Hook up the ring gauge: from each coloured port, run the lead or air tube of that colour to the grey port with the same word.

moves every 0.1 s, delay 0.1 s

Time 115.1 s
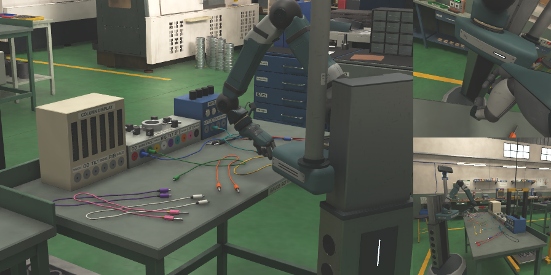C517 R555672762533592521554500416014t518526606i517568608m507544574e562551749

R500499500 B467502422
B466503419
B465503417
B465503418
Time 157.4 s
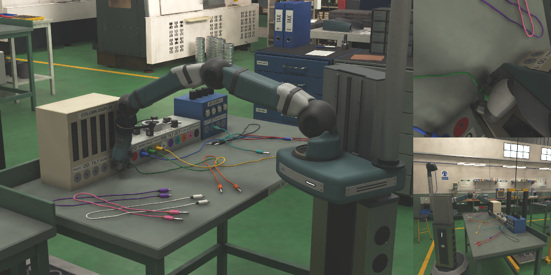C517 R430687791507576564456560433001t518535606i519557607m506545563e508595740

R497499502t503521487i505480485
R494499505i505479484
R491498507500500499500t503521487
R489497509
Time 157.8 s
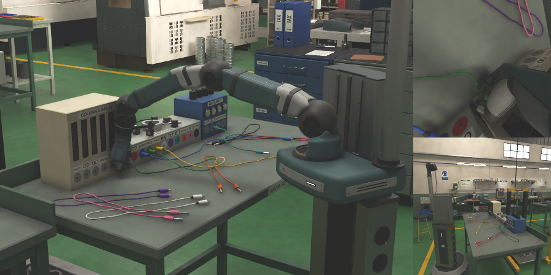C517 R429687792507577564456560433000t519537605i519557607m506545563e508597741

R490498509t502520488
R493498507500501500500t502521486i504480486
R493498506
hold
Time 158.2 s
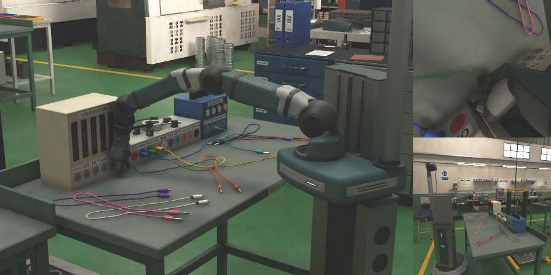C517 R428687793506576564456560433000t520537604i519558607m506545563e507600741

hold
R496499503t500511494i502488494
R499499500500501500500t500499500i500499500
R500500499t500497501i499502500
R501500499t500496501i498503500
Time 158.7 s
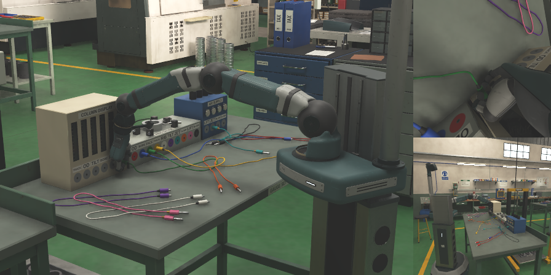C517 R427686793506576565456560433001t520536605i521558607m506545563e507599741

Rt499493501i498507499m500500502
Rt498492502i498508500m500498507
Rt498495501i499505501m500499506
Ri499502501m500497508
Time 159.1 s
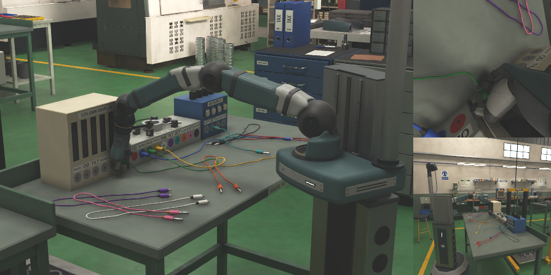C517 R428686793506576564456560433011t519529606i518565607m506544565e507598741

Rt499500500m500499508
Rm500501507
R501496496500500500500t499500500m500502506
R502489488m500502503
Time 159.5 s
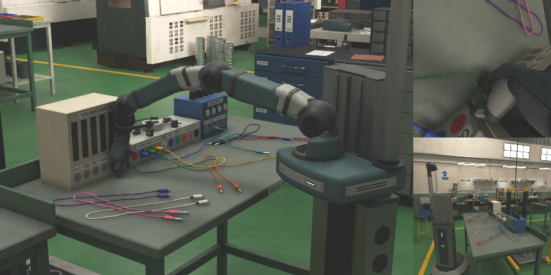C517 R428686793506576564456560433013t518527607i517567608m506542575e507598741

R506480482m500500499
R513474478499500500500
R522473477499499498500
R530476476498496495500m500500498
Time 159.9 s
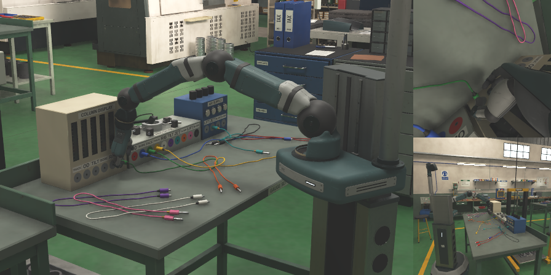C517 R431679786506577564456560433013t517527606i517567608m506543576e510587737

R536484474497493491500
R540493473495490486500
R541499474494488483500
R541500475493487483500
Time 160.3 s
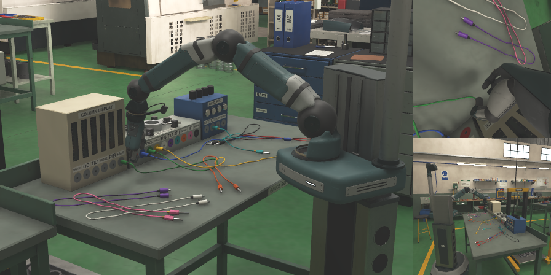C517 R446672775509578562470561427013t517527606i517567608m506543574e517572732

R542500474492486483500
R542501474492486483500
R538501477492488485500
R531501481493490488500
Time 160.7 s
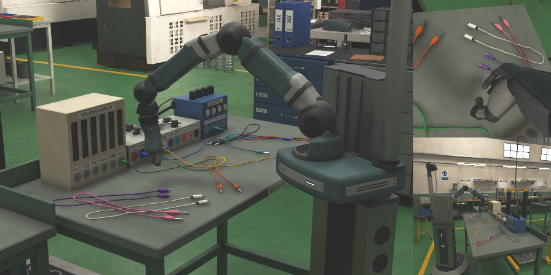C517 R464672763516582555501556417013t517527606i517567608m506543574e521567728

R522501488495493491500
R510500495
hold
hold
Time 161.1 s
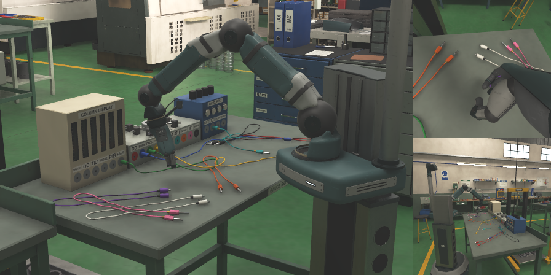C517 R473672758520583551516549414013t517527606i517567608m506543574e522565727

B501500499
B508500494
B522500483
B538499471
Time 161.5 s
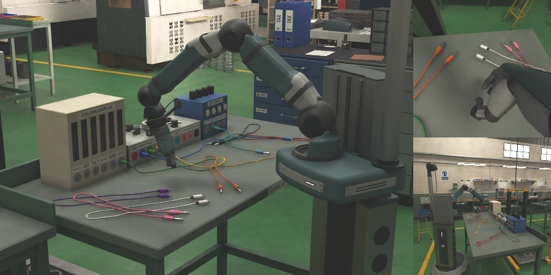C517 R473672758521584551515549414013t517527606i517567608m506543574e521565727

B549498462
R499501500 B555498458
B556498459
B551498462
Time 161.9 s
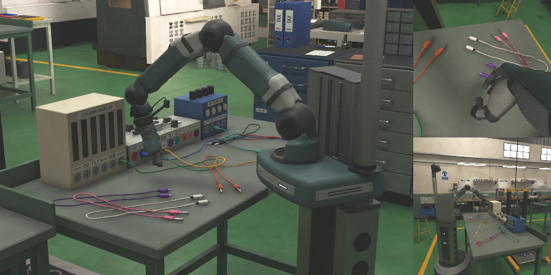C517 R461672762526583549506549413013t517527606i517567608m506543574e505565726

B542499468
B528499479
R502499501500500500500 B513500490
R501499500
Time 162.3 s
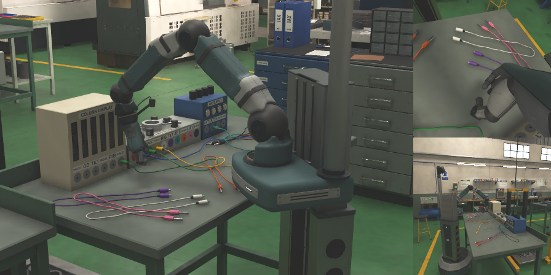C517 R449673766531583546498549413013t517527606i517567608m506543574e491565726

hold
hold
hold
hold
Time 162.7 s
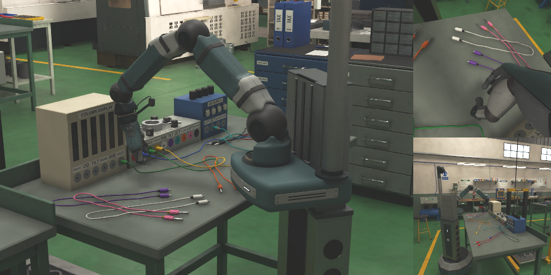C517 R449672766531583546498549413013t517527606i517567608m506543574e490565726

hold
R510501491497497498500
R521503482494494495500
R529503474492492493500
